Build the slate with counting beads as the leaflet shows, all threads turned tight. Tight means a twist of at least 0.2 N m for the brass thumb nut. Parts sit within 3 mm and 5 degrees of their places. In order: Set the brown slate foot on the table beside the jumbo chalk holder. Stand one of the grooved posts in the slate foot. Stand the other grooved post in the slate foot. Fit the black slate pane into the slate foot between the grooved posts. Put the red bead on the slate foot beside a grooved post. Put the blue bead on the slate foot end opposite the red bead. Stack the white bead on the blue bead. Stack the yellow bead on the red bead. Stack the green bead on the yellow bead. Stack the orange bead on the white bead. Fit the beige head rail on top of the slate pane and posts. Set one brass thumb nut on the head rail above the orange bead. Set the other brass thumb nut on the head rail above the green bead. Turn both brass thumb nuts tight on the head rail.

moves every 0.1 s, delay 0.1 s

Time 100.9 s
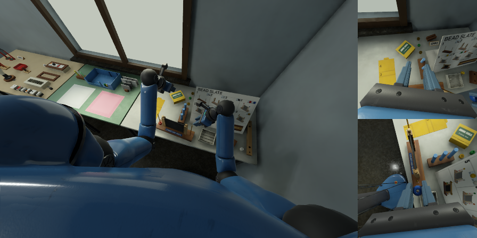C560 R525660339457588519538499592025e553650260 L489638388536579550581500441033e457646300

hold
hold
hold
hold
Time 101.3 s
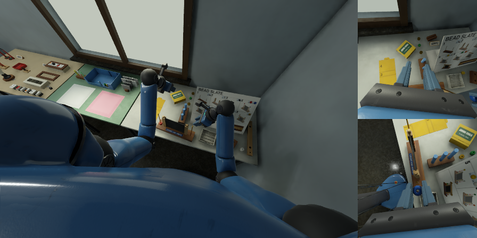C560 R526660338457588519538499592025e554650259 L489639387536579550581500441033e458646300

hold
hold
R499504500
R499510499
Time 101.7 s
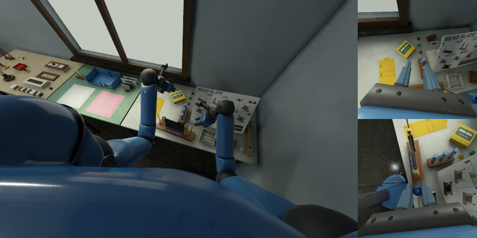C560 R526660339457588519538499592025e554650259 L489639388536579550581500441033e458646300

R498514499
R498515499
R499512499
R500507499
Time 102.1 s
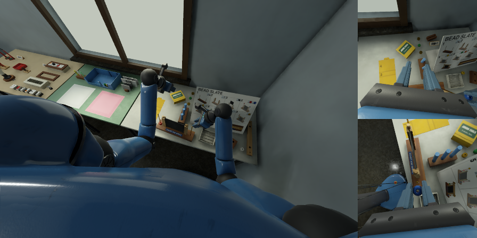C560 R525666338457588518538499592025e554651257 L489639388536579550581500441033e458646300

R500503500
hold
hold
hold
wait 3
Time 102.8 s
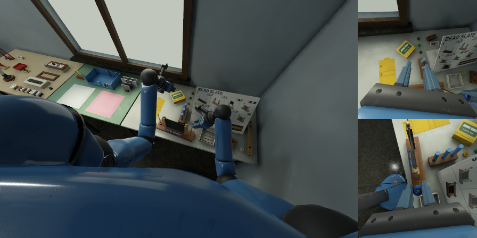C560 R525668338457588519538499592025e554651256 L489639388536579550581500441033e458646300

R497500500
R495501501
R492502503499501500500
R490504504
R490507503
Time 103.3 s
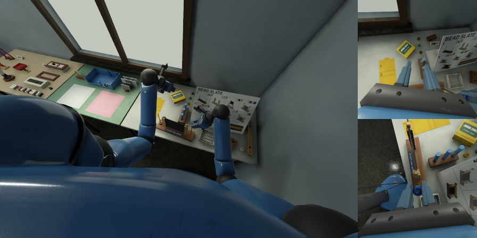C560 R523668339457588518539500592025e553651256 L489639388536579550581500441033e458646300

R492510502
R496515501
R499521500
R500527500
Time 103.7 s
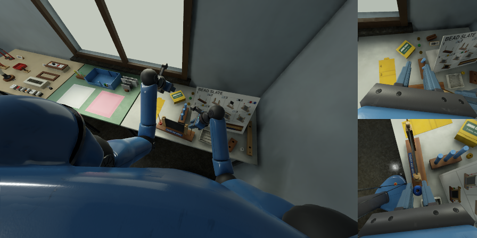C560 R519673340457589518539500592025e553651256 L489639388536579550581500441033e458646300

R500532500
R500535500
R500535499
R500535499
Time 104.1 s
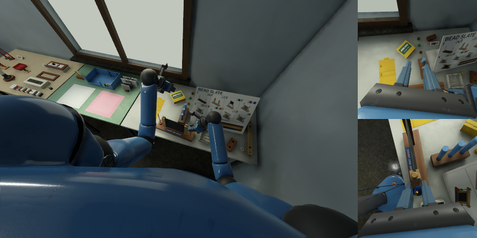C560 R519687340457588518539500592025e553652252 L489639388536579550581500441033e458646300

R500535500
R500533499
R500529499
R500523499
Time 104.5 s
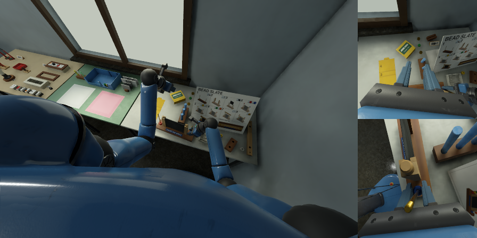C560 R519702340457588518539500592025e553652250 L489639388536579550581500441033e458646300

R500517499
R500510499
R500505500499500499510
R500502500499500499508
